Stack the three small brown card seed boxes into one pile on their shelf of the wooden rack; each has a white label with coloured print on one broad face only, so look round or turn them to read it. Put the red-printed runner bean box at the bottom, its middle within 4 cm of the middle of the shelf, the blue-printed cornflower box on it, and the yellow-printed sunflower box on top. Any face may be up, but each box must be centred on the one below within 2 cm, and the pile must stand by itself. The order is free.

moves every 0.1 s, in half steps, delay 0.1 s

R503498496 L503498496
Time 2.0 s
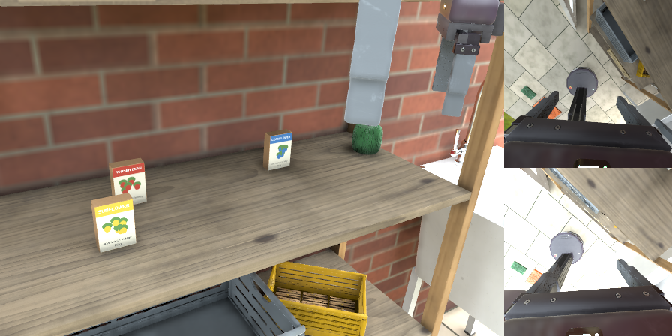C525 R564540392500600500526500597110e641472388 L521521329500600500526500597110e560451251

R495502498499498503500
R485506501499496507478
R467516506496486518500
R445526512497474531500
R426536515499466537500
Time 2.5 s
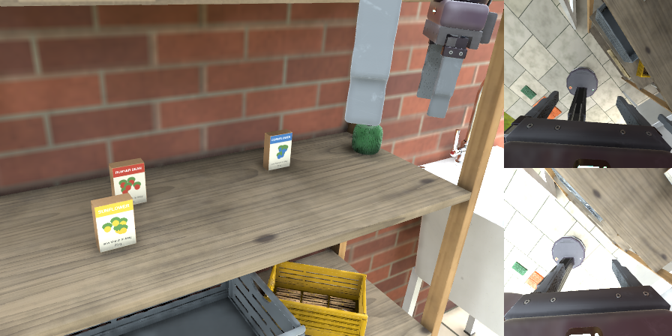C525 R558542394490599497518504598088e641475392 L521521329500600500526500597110e560451251

R416544518504462537500
R413548520510458535500
R412550518518456533500e483538539
R416550518525452534500e480528529
R421548518532450535500
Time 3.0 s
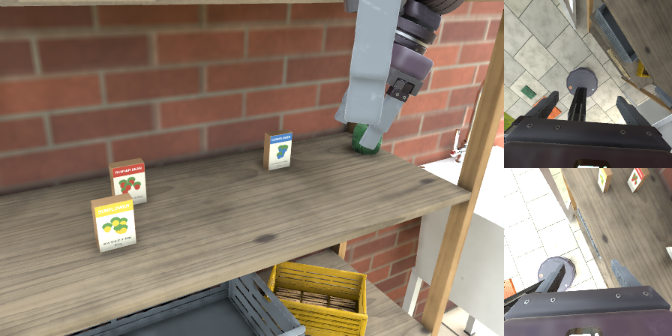C525 R535556400460592495478495597088e639490405 L521521329500600500526500597110e560451251

R426542519541450534500
R431538519550450534500
R435532519558452532500
R437526518564456529500
R438520520566462526500
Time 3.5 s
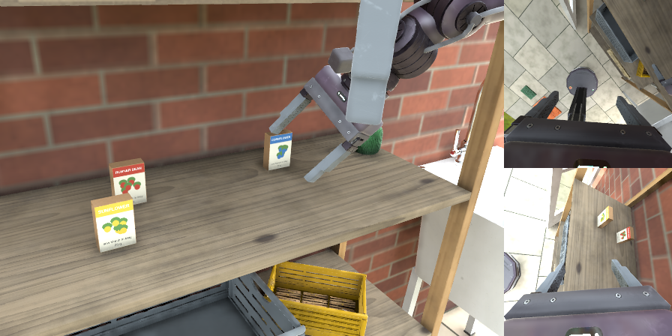C525 R516566405436577506447451570088e633496411 L521521329500600500526500597110e560451250

R438518520569468522500 L500500496
R435514522572474515500
R429512525575478512500
R427512526571484505500
R428510527567490498500
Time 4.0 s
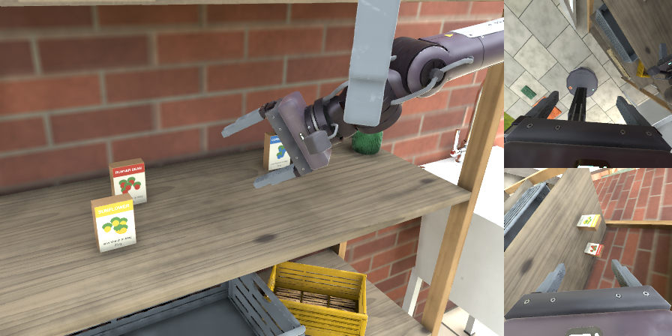C525 R495572412419551529447416500088e623513420 L521521329500600500526500597110e560451250

R426512531563494491500
R418514533558498482500
R413516533553500471500
R410518531544502464500
R412520532537502459500
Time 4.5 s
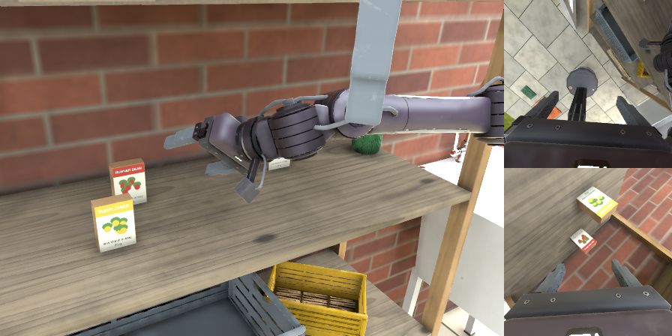C525 R473577423426543551434439457088e603551418 L521521329500600500526500597110e560451250

R420520532528502455500
R431520533519504451500
R443522529511504449500
R458520523505502450500
R475516516498502455500
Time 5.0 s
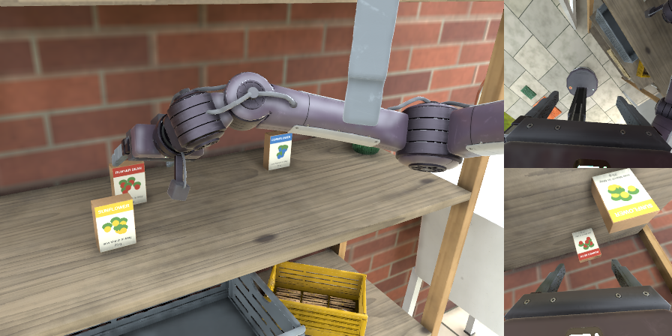C525 R454583431448559562416479450088e570557406 L521521329500600500526500597110e560451250

R487512509496502468500
R496508505498500483500
R501504502
R503500501
hold
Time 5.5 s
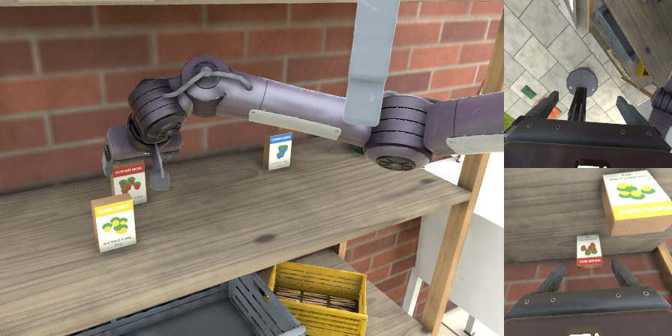C525 R449587434465571562413500451088e556553398 L521521329500600500526500597110e561451250

hold
hold
hold
hold
R503496494
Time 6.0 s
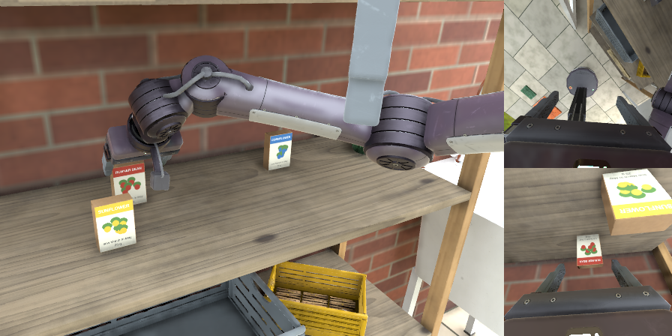C525 R449587434465571562413500451088e556553398 L521521329500600500526500597110e560451250

R505494493
hold
hold
R493508508
R483520523
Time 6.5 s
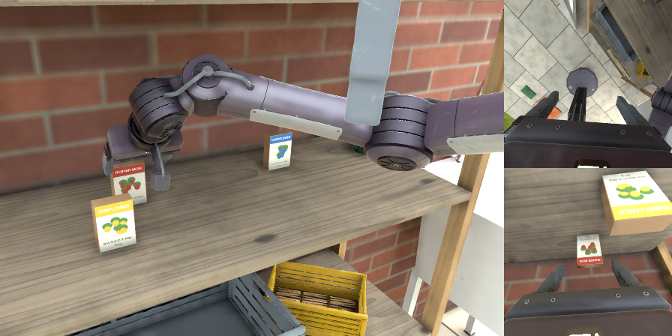C525 R449587434465571562413500451088e556553398 L521521329500600500526500597110e560451250

R479530532
R479532532500498500500
R485526526
R492516515
R500506504
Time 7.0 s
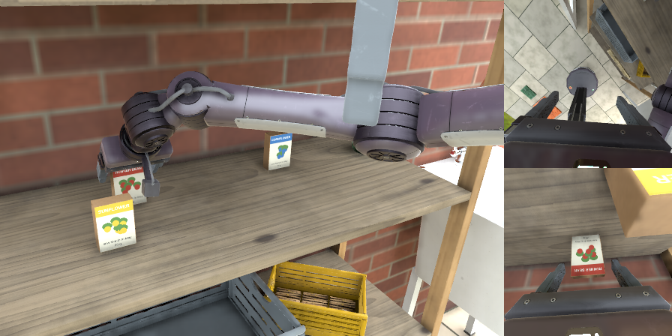C525 R443595443465571561413500450088e551548395 L521522329500600500526500597110e560451250

hold
hold
R503498496500500500471
hold
hold
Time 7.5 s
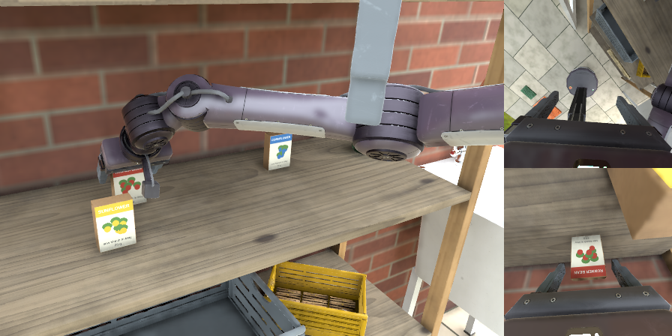C525 R443596443465571561413500450088e550548394 L521521329500600500526500597110e561451250

hold
hold
hold
hold
hold
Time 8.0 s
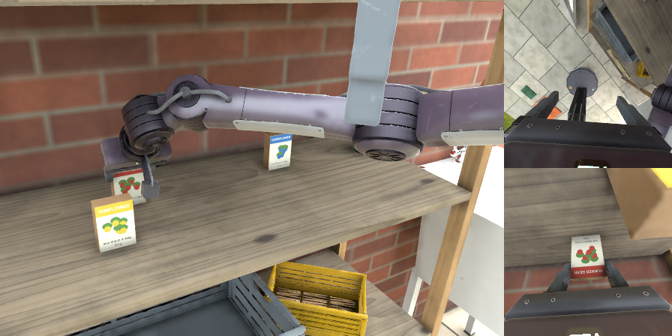C525 R443596443465571561413500450061e550548394 L521521329500600500526500597110e561451250

hold
hold
hold
hold
R505496497
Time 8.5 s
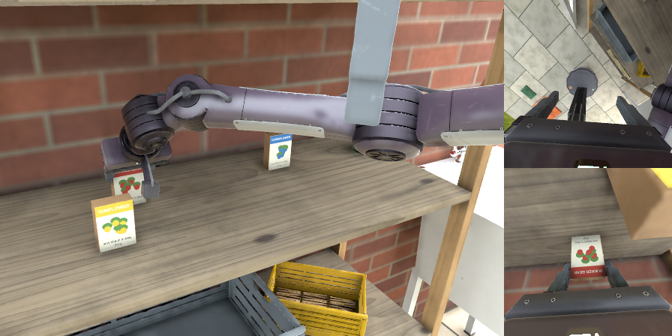C525 R443596443465571561413500450061e550548394 L521521329500600500526500597110e561451250

hold
hold
hold
R504490495499504503496
R506482494496512509500
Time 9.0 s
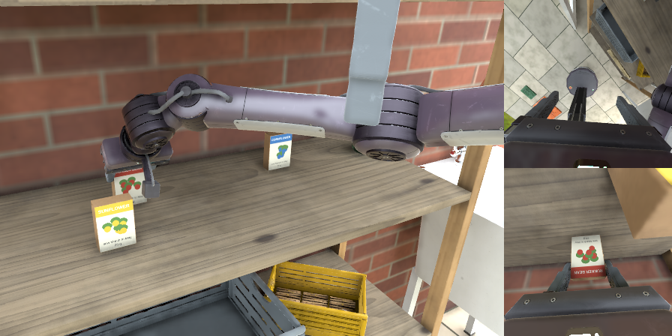C525 R443596443465571561413500450061e550548394 L521521329500600500526500597110e561451250

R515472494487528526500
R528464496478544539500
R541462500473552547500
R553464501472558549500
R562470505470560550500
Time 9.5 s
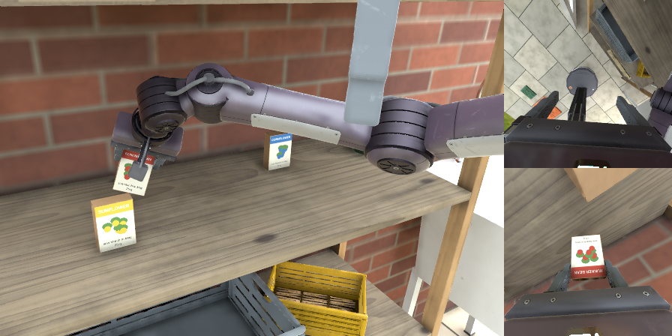C525 R449588443464571561408464487060e556554398 L521521329500600500526500597110e561451250

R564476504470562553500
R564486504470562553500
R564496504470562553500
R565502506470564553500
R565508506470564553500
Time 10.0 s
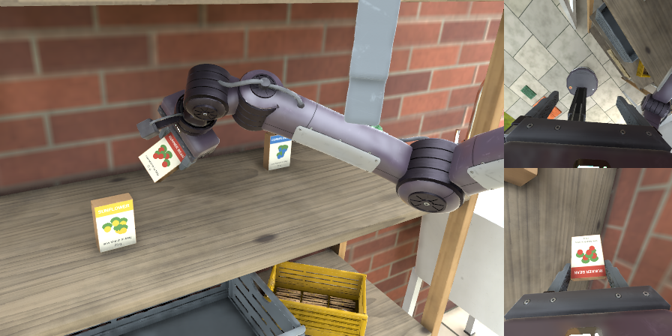C525 R465584445465571561442432545060e571569398 L521521329500600500526500597110e560451250

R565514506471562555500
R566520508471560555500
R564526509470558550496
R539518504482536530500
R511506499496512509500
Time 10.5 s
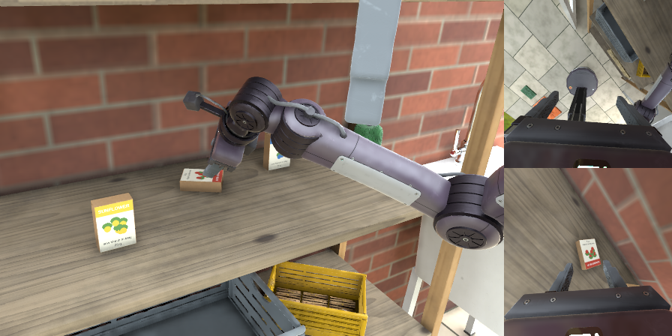C525 R484589448465571561521442579057e585581393 L521521329500600500526500597110e560451250

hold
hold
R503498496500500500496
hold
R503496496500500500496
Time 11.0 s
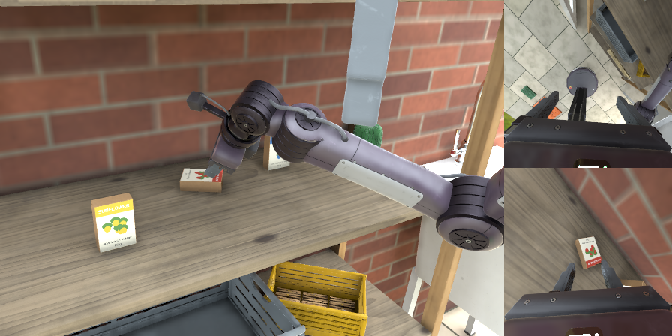C525 R484590448465570562524443579049e586582392 L521522329500600500526500597110e560451250

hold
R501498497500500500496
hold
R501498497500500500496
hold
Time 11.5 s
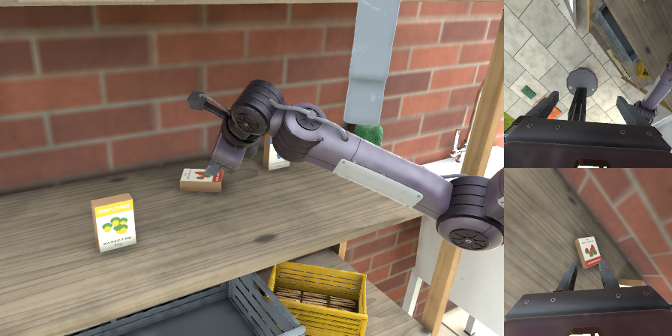C525 R484590448465571562524443579037e586582392 L521521329500600500526500597110e560451250

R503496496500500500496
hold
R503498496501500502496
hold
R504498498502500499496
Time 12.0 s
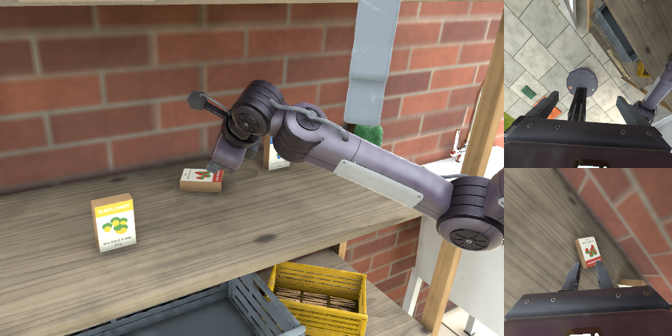C525 R484590448465570562524443579029e586582392 L521521329500600500526500597110e560451250

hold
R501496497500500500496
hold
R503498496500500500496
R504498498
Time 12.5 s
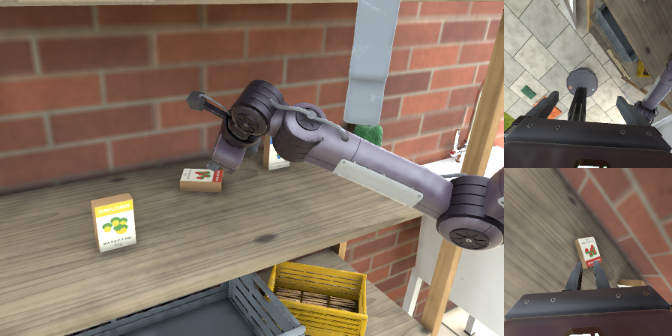C525 R484590448465570562524443578017e586582393 L521521329500600500526500597110e560451250

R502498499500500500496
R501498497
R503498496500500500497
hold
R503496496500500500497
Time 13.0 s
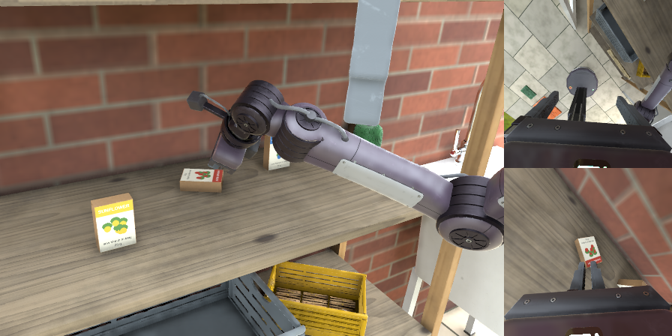C525 R484590448465570562524443579010e586582392 L521521329500600500526500597110e560451250

hold
R501498497500500500497
R503498501498498501500
R503500505493496499500
R508502519485494497540
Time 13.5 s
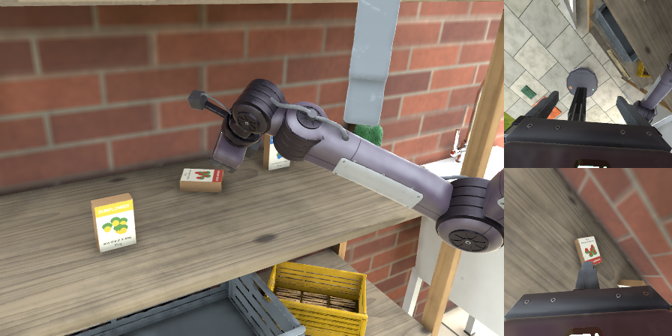C525 R485590449464571560523444580000e586582392 L521521329500600500526500597110e560451250

R516504537475490495540
R519508547467484498540
R519512547461480503540
R515514540461480512540
R506516533464484522540
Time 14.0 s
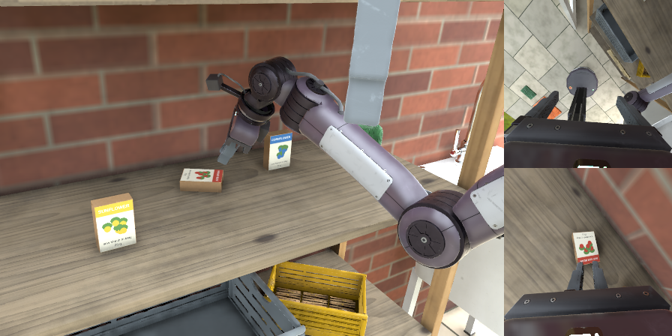C525 R488593460458585531510470595023e570582381 L521521329500600500526500597110e560451250

R499516523467486527540
R495514512471488527540
R495508503477492521529
R496502500487494514500
R499500498495498507500
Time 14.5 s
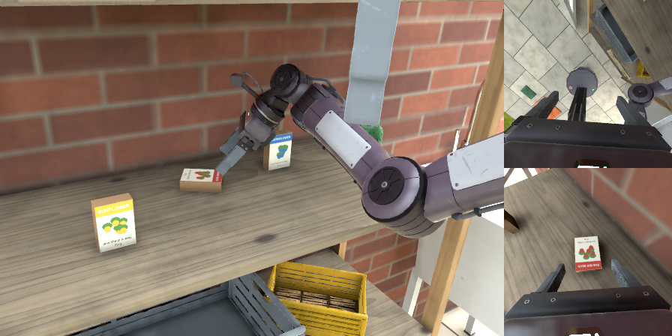C525 R487597465438578503502497600088e555570381 L521521329500600500526500597110e560451250

hold
R504496498500500500500
hold
hold
hold
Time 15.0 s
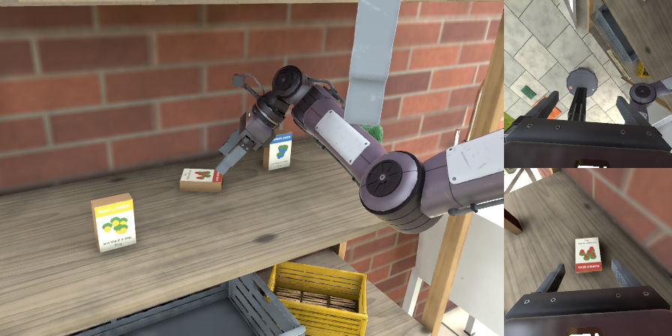C525 R486597465436576500500500600088e554569382 L521521329500600500526500597110e560451250

hold
R501498497
hold
hold
R489512497
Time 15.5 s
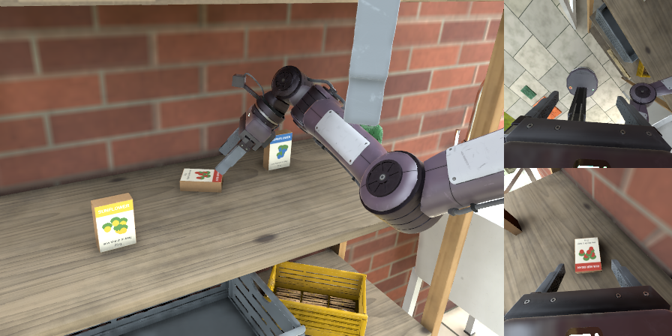C525 R486598465436577500500500600088e554569382 L521521329500600500526500597110e560451250

R476528497
R467540498500502500500
R462542498
R470534496
R482520496
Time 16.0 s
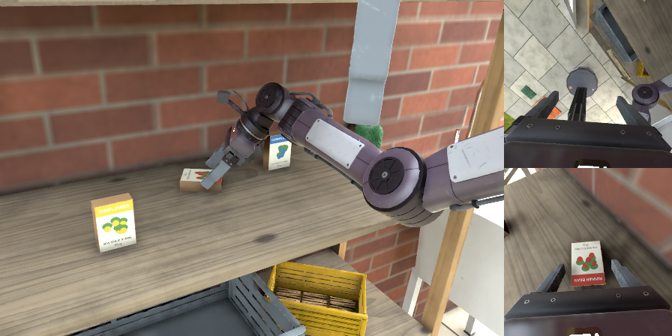C525 R478607465436577500501500600088e556568385 L521521329500600500526500597110e560451250

R492508498
hold
hold
R503496496500500500471
hold
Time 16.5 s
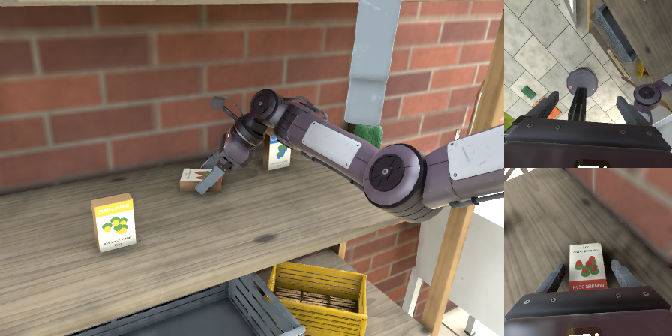C525 R476609465436577501501500600088e556567387 L521521329500600500526500597110e560451250

hold
hold
hold
hold
hold
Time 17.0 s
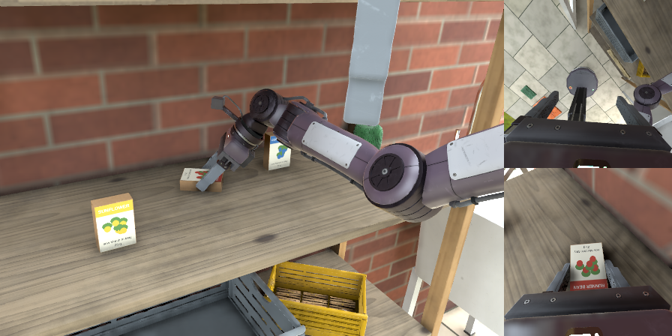C525 R476609466436577501501500600061e556567387 L521521329500600500526500597110e560451250

hold
hold
hold
R504488498499506498496
R508478498498516496500
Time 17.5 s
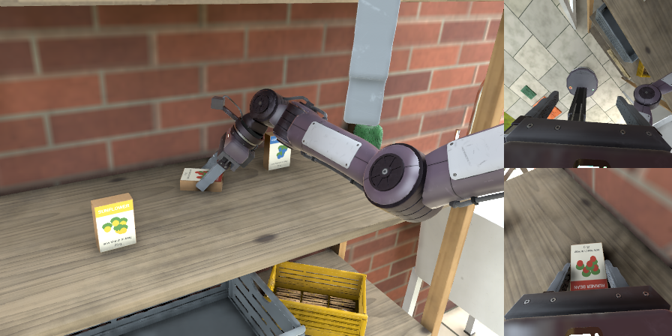C525 R476609466436577501502500600061e556567387 L521521329500600500526500597110e560451250

R518468495499530494500
R528460489499542494500
R539462483499554494500
R548474479501562493500
R552488474503564496500
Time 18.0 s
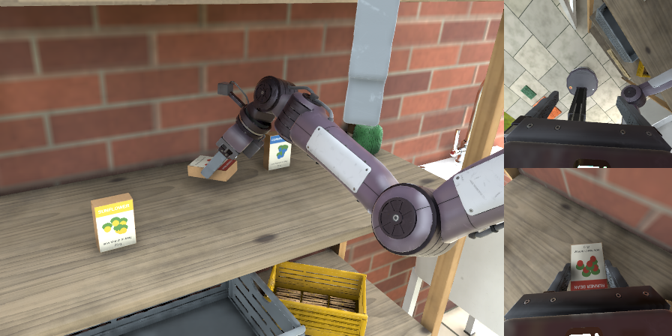C525 R483601464445580523540501592060e558576377 L521521329500600500526500597110e560451250

R554502470503564501500
R552518470505558504500
R546528471506550506500
R530534479506538506500
R515532490505526504500
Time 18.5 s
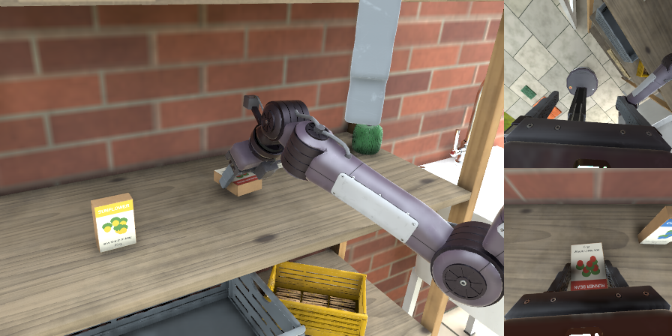C525 R496605456464578552582500557060e580590373 L521521329500600500526500597110e560451250

R507522496501514502500
R504512498
hold
hold
R503500496500500500517
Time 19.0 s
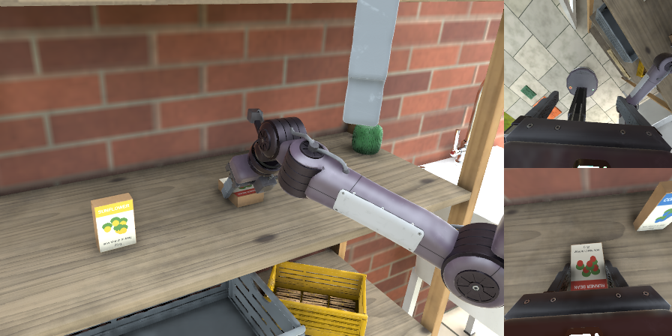C525 R497609456468577556587500550060e583591374 L521521329500600500526500597110e560451250

hold
hold
hold
R501496497
hold
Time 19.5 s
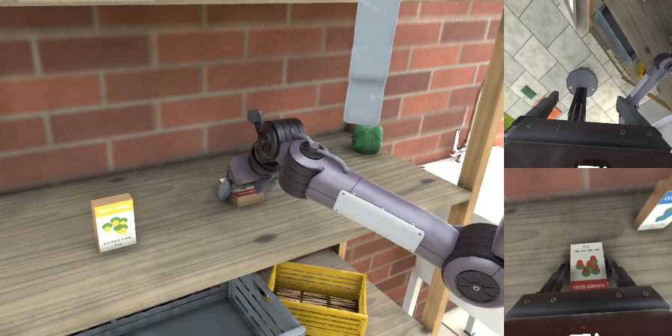C525 R497610456468577556587500550077e584591374 L521521329500600500526500597110e560451250

R501494497500500500510
R503482494
R507466492
R511452494503500501500
R517442502504500503500
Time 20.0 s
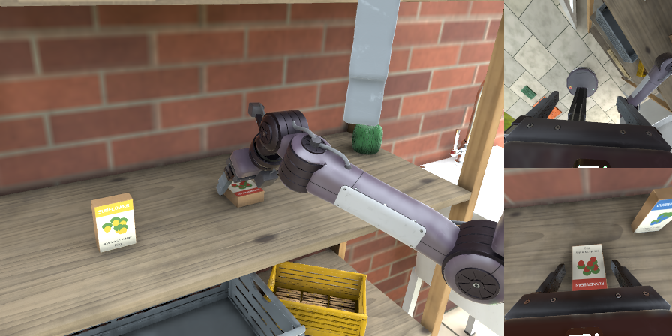C525 R498605455468577556587500550087e584591375 L521521329500600500526500597110e560451250

R534442520504498503500
R552446542506498503500
R564454559506498503500
R568462568506500503500
R569468572
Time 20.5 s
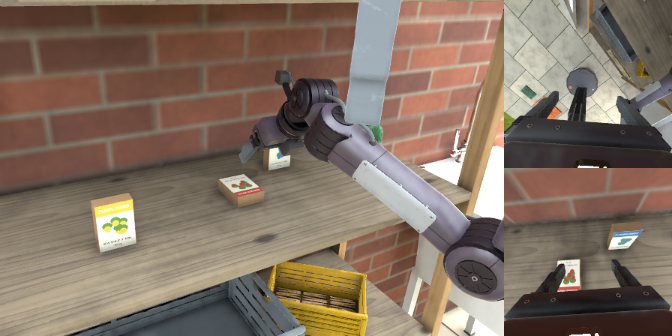C525 R510591466465573559586500551087e586591377 L521521329500600500526500597110e560451250

R565474569504500503500
R549486557
R530496543503500501500
R515498524
R507498508
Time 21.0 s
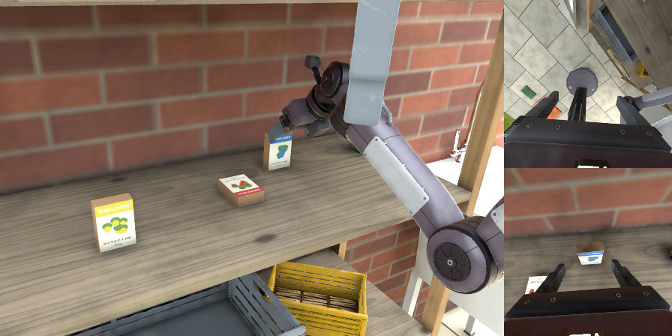C525 R523587481464571560586501551087e580589377 L521521329500600500526500597110e560451250

R503498501
R501498497
hold
hold
R496512509
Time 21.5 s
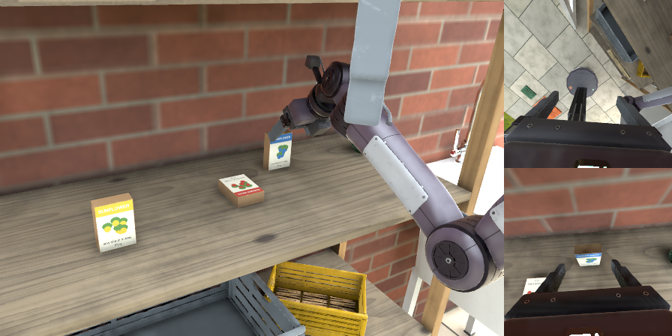C525 R523587483464571561586500551087e580589377 L521521329500600500526500597110e560451250

R488526525
R481534533
R482538535502502499500e477484512
R487530527e481486510
R491518516e489490508
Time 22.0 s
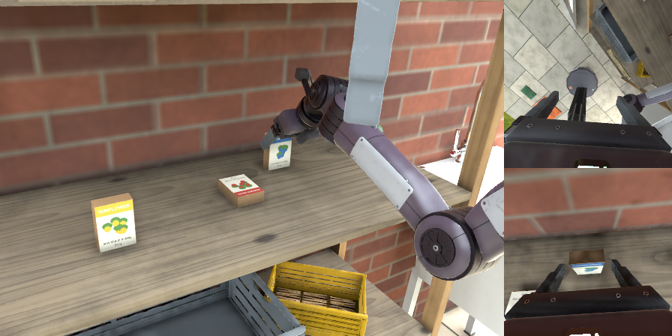C525 R519596491465571561587500550087e576586379 L521522329500600500526500597110e560451250

R496506505e495494507
R501498497
hold
R503498496500500500471
hold
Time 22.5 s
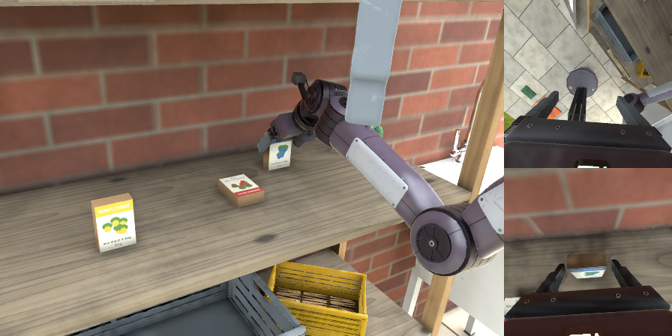C525 R518598493465571561587500550087e574585380 L521521329500600500526500597110e560451250

L501500497
hold
hold
hold
hold
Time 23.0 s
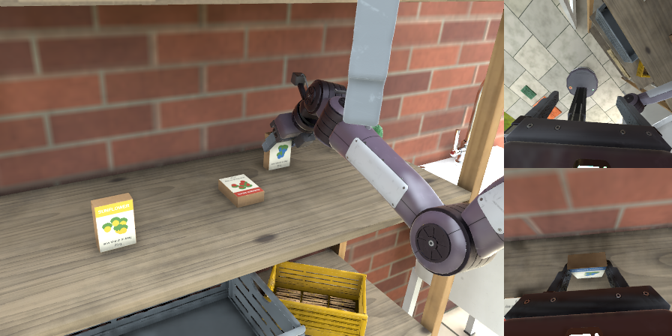C525 R518598493465571561587500550061e574585380 L521522329500600500526500597110e560451250

hold
R503488496503494496496
R502480495507484487500
R498468488517468473500
R493458474525452459500
